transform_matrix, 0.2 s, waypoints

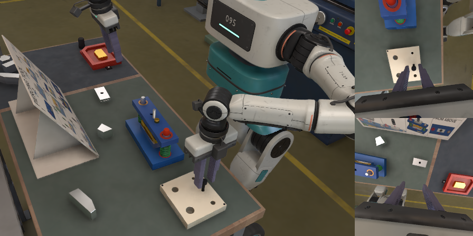R 435 -239 1035, -21 0 -98, 0 -100 0, 61. L 410 298 917, -1 0 -100, -100 -3 1, 32. Base. Camera 830 757 1634, -43 -64 -64, -85 52 7
right matrix: 0.979 -0.001 -0.205 0.435 -0.001 -1.000 0.000 -0.239 -0.205 0.000 -0.979 1.035; gripper: 0.061
left matrix: 0.029 -1.000 -0.007 0.410 -1.000 -0.029 0.003 0.298 -0.003 0.007 -1.000 0.917; gripper: 0.032
base: 0.000 0.000 0.000

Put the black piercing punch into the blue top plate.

right matrix: 0.979 0.003 -0.205 0.435 0.002 -1.000 -0.004 -0.239 -0.205 0.003 -0.979 1.034
left matrix: 0.023 -1.000 -0.004 0.410 -1.000 -0.023 0.003 0.298 -0.003 0.004 -1.000 0.917; gripper: 0.000
base: -0.001 0.000 0.000
